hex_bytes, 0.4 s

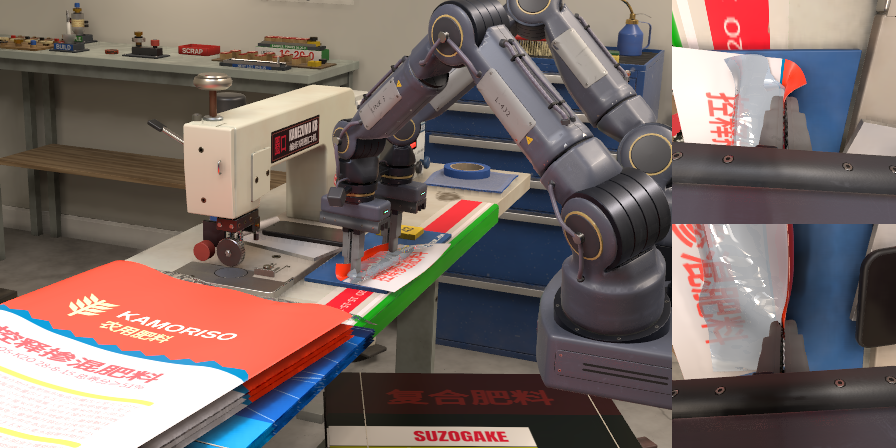R 111 564 1841, -3 100 1, -88 -3 47, 2. L 40 563 1710, -2 100 2, -88 -3 47, 2. Base. Camera 586, 1 28 96, 100 -2 0

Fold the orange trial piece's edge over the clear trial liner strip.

8047ED7EC84B7F37FCFFF7FD7E97F58507FA7FDFAC800800800
